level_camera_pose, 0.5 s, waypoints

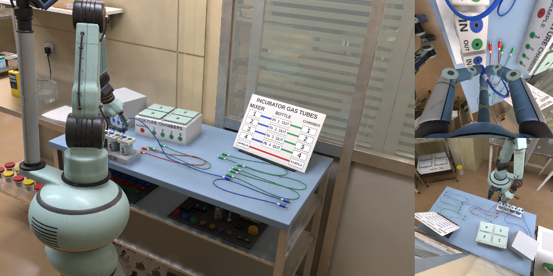R -325 750 1693, 34 91 21, 79 -40 45, 8, tips 0 -13 145, 9 6 145, -10 6 145. Base. Camera 897, 2 42 91, 100 -5 0
R419687673534591521579460545008t500500500i500500500m500500500 B500500500

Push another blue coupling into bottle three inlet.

R419691674533592521580461545007t500514492i474491482m526489482
